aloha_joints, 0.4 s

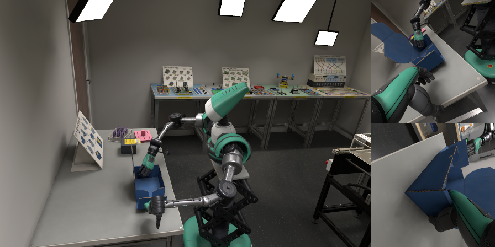R joints 86 35 -90 101 68 -43 -31, 535 22 871, 49 -4 -87, -3 100 -6, 4, tips 12 39 122, 18 57 124, 4 58 123, -12 58 121, -28 57 109. L joints 58 67 -35 63 112 -101 -89, 470 462 929, 0 -9 -100, -10 99 -9, 70, tips 15 -4 124, 21 -89 125, 4 -90 125, -12 -90 122, -28 -91 108. Torso joints 227. Base. Camera 529 1429 1845, -15 -91 -40, -99 14 7
[1.012, 1.176, -0.614, 1.101, 1.952, -1.761, -1.561, 0.73, 0.015, -0.004, 0.124, 0.021, -0.089, 0.125, 0.004, -0.090, 0.125, -0.012, -0.090, 0.122, -0.028, -0.091, 0.108, 1.492, 0.605, -1.566, 1.764, 1.185, -0.753, -0.535, 0.04, 0.012, 0.039, 0.122, 0.018, 0.057, 0.124, 0.004, 0.058, 0.123, -0.012, 0.058, 0.121, -0.028, 0.057, 0.109, 0.227, 0.000, 0.000, 0.000]

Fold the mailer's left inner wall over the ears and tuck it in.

[0.967, 1.156, -0.618, 1.090, 1.945, -1.722, -1.600, 0.73, 0.015, -0.004, 0.124, 0.021, -0.090, 0.125, 0.004, -0.090, 0.125, -0.012, -0.089, 0.122, -0.028, -0.091, 0.109, 1.473, 0.603, -1.578, 1.751, 1.153, -0.728, -0.535, 0.00, 0.020, 0.070, 0.105, 0.019, 0.040, 0.116, 0.004, 0.050, 0.120, -0.012, 0.056, 0.120, -0.028, 0.056, 0.109, 0.226, 0.000, 0.000, 0.000]
